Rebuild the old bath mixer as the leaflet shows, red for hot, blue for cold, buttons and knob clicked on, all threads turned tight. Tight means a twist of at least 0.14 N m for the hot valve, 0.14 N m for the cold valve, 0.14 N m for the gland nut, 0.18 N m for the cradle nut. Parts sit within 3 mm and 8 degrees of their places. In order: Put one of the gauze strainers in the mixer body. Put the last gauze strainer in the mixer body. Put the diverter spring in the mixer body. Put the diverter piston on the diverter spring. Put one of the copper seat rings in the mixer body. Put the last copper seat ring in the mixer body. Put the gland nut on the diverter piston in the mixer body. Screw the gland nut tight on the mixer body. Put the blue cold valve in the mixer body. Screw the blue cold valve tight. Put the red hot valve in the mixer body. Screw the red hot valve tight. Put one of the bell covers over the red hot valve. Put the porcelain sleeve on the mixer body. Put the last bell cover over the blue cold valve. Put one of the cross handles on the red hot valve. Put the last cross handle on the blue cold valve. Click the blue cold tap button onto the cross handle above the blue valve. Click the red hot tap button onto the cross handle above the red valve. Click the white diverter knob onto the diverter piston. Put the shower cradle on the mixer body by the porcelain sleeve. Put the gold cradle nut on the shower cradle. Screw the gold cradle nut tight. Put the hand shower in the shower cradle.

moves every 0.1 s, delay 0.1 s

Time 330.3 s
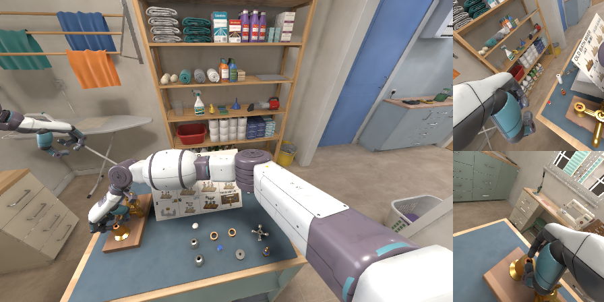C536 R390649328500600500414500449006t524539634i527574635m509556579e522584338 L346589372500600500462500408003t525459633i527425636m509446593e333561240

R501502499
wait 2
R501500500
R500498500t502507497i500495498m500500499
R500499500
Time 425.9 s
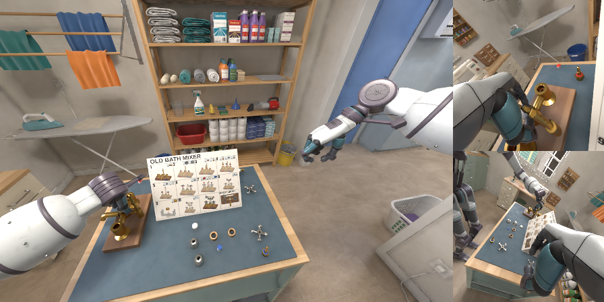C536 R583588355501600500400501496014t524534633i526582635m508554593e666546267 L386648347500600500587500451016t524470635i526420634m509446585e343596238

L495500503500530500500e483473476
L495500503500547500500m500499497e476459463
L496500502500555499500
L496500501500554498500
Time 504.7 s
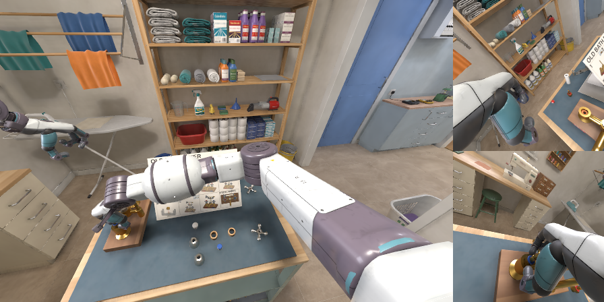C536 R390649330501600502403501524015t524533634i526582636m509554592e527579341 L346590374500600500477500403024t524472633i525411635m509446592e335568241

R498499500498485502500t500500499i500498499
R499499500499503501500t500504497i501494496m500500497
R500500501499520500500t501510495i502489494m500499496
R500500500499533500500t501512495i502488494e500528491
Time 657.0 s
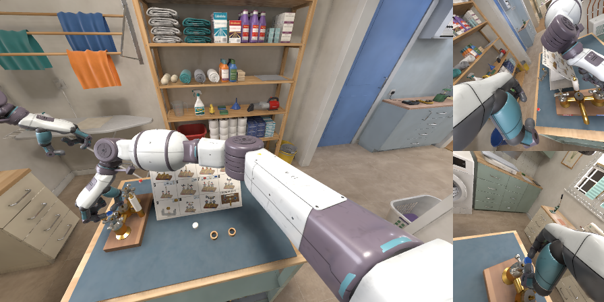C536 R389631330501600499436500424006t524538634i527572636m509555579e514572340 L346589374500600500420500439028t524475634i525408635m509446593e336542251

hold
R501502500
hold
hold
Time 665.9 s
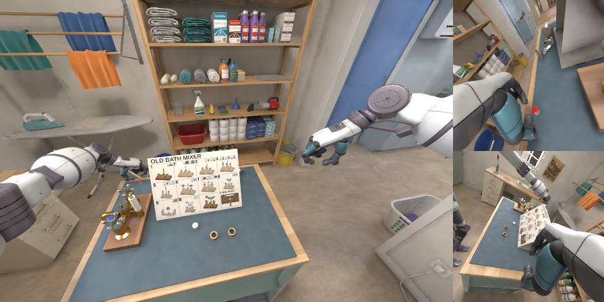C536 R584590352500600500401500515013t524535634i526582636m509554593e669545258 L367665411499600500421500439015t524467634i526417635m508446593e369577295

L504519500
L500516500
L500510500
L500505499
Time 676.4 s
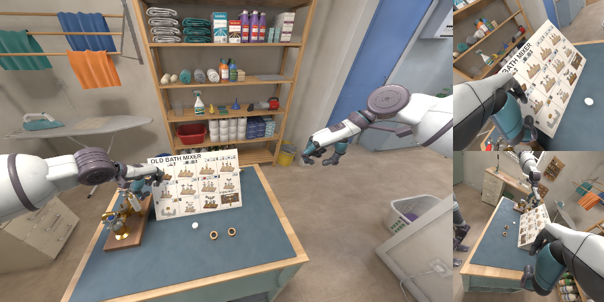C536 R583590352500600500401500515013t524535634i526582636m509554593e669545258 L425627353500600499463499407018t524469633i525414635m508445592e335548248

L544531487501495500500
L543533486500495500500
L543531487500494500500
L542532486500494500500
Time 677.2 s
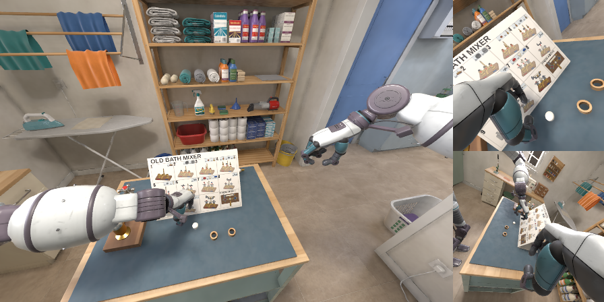C536 R583590352500600500401500515013t524535634i526582636m509554593e669545258 L457652342500600500476500403018t524469633i525414635m508445592e347567271

L513525495500499500500
L504518498
L501511500
L500505500e501500501
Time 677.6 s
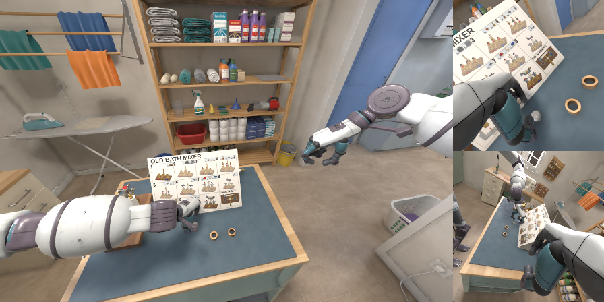C536 R583590352500600500401500515013t524535634i526582636m509554593e669545258 L463662340500600500478500402018t524469633i525414635m508445592e352576275

hold
hold
hold
hold
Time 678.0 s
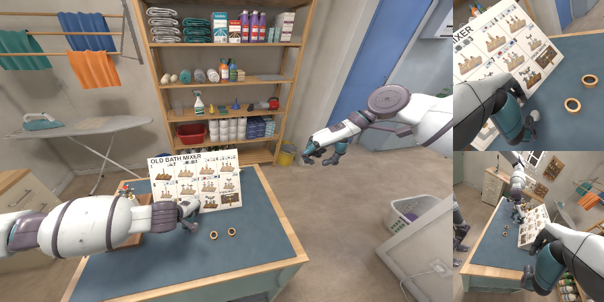C536 R583590352500600500401500515013t524535634i526582636m509554593e669545258 L463663340500600500478500402018t524469633i525414635m508445592e352576276

L501507497
L502513495
L502518495
L501516499t500498500i500502500
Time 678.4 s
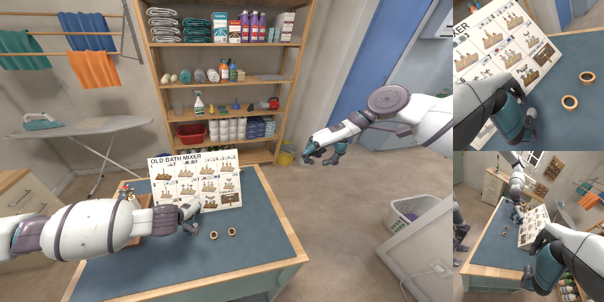C536 R583590352500600500401500515013t524535634i526582636m509554593e669545258 L464666339500600500478500402018t524469633i525414635m508445592e353578276

L501513500t500498499i500502499
L500508500t500499500i500501500
Lt500499499i500502499
Lt501497499i501504499m500500497
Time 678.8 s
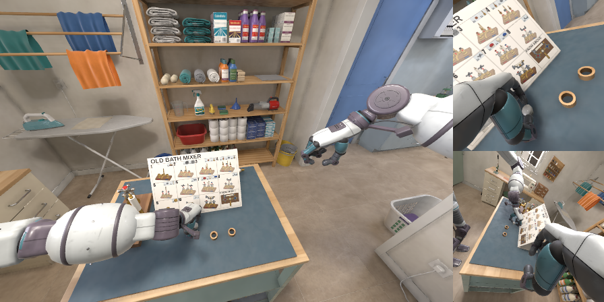C536 R583590352500600500401500515013t524535634i526582636m509554593e669545258 L464671339500600500478500402016t524467633i525416635m508445592e354581275

R500500500 Lt500500501i500501500m500500501
Lt500497501i500502501m500500501
Lt500497501i500504501
Lt500496500
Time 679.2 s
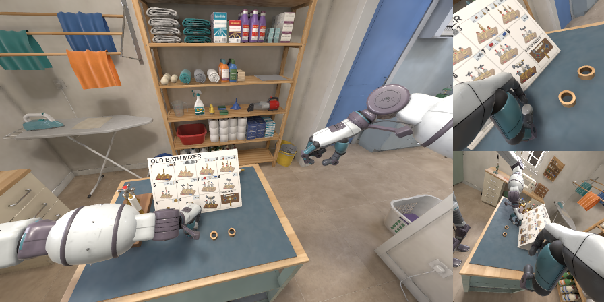C536 R583590352500600500401500515013t524535634i526582636m509554593e669545258 L464671339500600500478500402013t524465634i526418635m508446593e354581275

Lt500497500i501505500
Lt500501499i500501499
Lt500498498i501503498m500500498
Lt501495497i501505497m500501496
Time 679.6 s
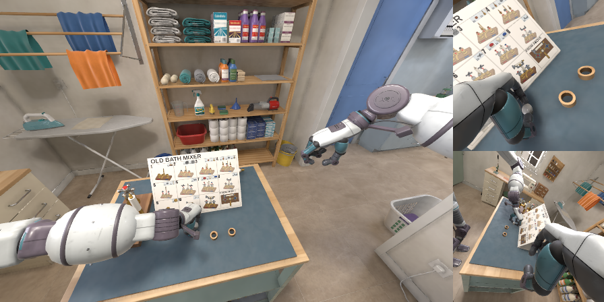C536 R583590352500600500401500515013t524535634i526582636m509554593e669545258 L464671339500600500478500402010t524464633i526421635m508446593e354581275

Li501506498
Lt501494498i501506498m500500496
Li501506498m500500496
Li501506498m500500496
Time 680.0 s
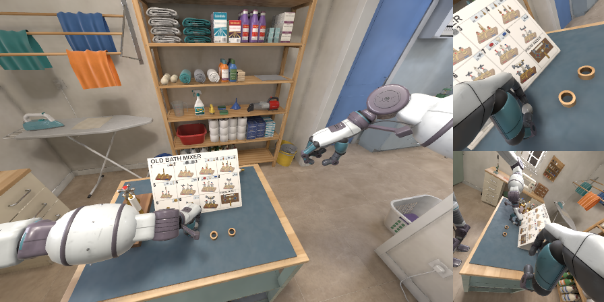C536 R583590352500600500401500515013t524535634i526582636m509554593e669545258 L464671339500600500478500402008t525463632i527423635m509446588e354581275

Lt500494498m500500496
Lm500500496
hold
L500496500500499500500i501507497m500500496e500496503
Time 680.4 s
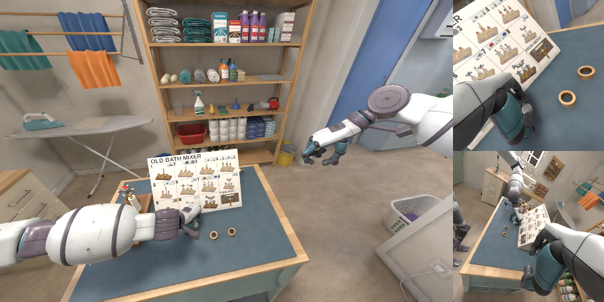C536 R583590352500600500401500515013t524535634i526582636m509554593e669545258 L464671339500600500478500402008t524463633i527423635m509446583e354581275

L500490500500498500500
L500481501500497500500
L500473501500496500500m500498498
L497462501500494500500e496482502
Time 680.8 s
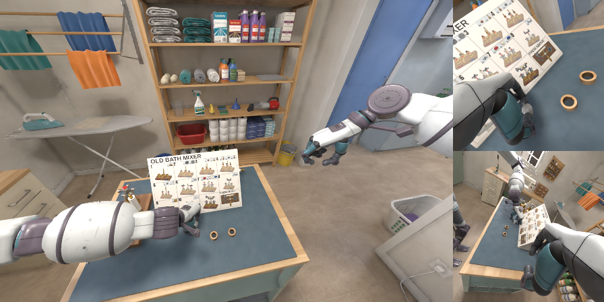C536 R584590352500600500401500515013t524535634i526582636m509554593e669545258 L464666339501600500481500402008t524463633i526423635m509446580e353579275

L493456500500492500500e494478500
L482453502500490501500e490475494
L472457502499487501500e486476487
L462463504499485500500e483477480
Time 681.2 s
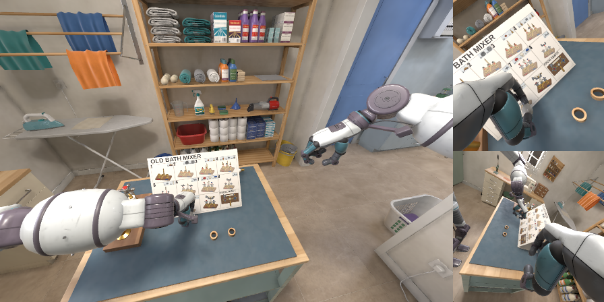C536 R583590352500600500401500515013t524535634i526582636m509554593e669545258 L459649339500600500493500400009t524463633i526423635m509444578e350572275

L456468505500484500500e481479476
L451473505500484501500e481482473
L450476504499484501500e483483472
L450476505499484501500e484483471
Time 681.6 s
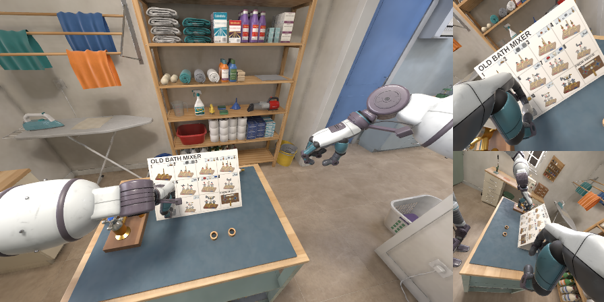C536 R584590352500600500401500515013t524535634i526582636m509554593e669545258 L441636341501600500516500401009t524463633i526423635m509444578e343563265

L450477505500484501500e486484471
L449478505500484501500e487486472
L449477505500485501500e489486473
L450477505499484501500e489487475
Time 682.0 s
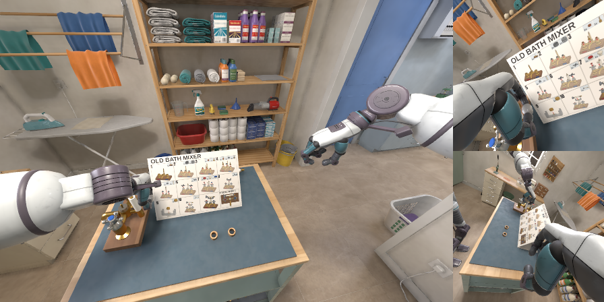C536 R583590352500600500401500515013t524535634i526582636m509554593e669545258 L421626343501600500537500407009t524463633i526423635m509444578e337557253

L450477505500484501500e492488477
L449479505500483501500e493490479
L449484505500483501500e494492481
L453497504499483500500
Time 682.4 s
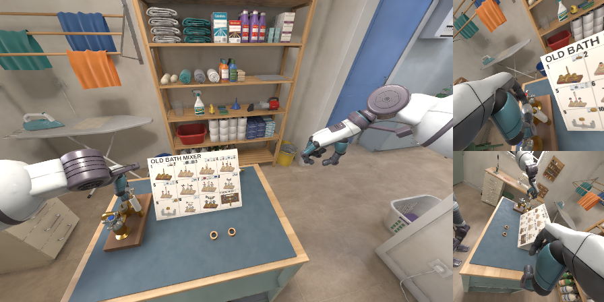C536 R583590352500600500401500515013t524535634i526582636m509554593e669545258 L400617345501600500557500418009t524463633i526423635m509444578e333552243

L460513504500483501500
L474529503500486501500
L489539501500490501500
L498537500500494501500
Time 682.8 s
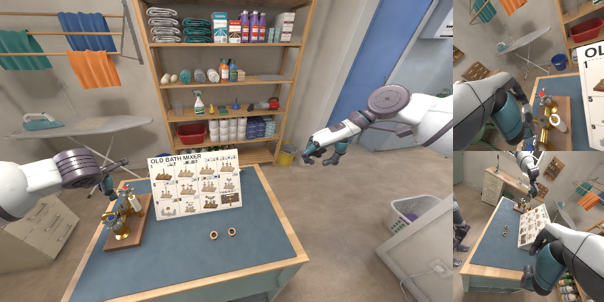C536 R584590352500600500401500515013t524535634i526582636m509554593e669545258 L386624347501600500574499432009t524463633i526423635m509444578e332553239

L501529500500496501500e503508509
L501518500500497501500
L501510500
hold
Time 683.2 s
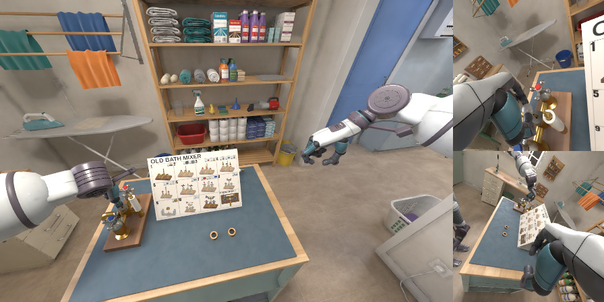C536 R583590352500600500401500515013t524535634i526582636m509554593e669545258 L386635347500600500577500437009t524463633i526423635m509444578e333557243

L500502499
hold
hold
hold
L500504500t502490497i502510496m500500501
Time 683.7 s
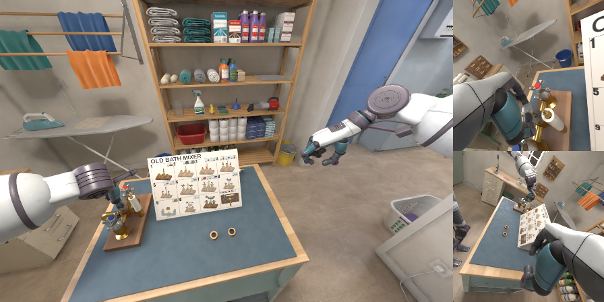C536 R583590352500600500401500515013t524535634i526582636m509554593e669545258 L386635347500600500577500437009t524463633i526423635m509444578e334557243

L500509499t502486495i502514493
L500509499
L499506500t502485494i503514493
L500503501
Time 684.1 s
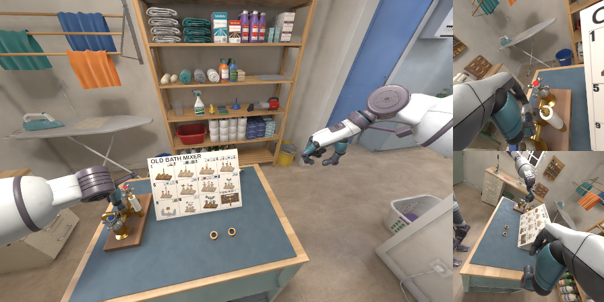C536 R583590352500600500401500515013t524535634i526582636m509554593e669545258 L386638346500600499577500437008t525462633i526423635m509444579e334558243

L500504500
L500503500i502515493
hold
L500501500
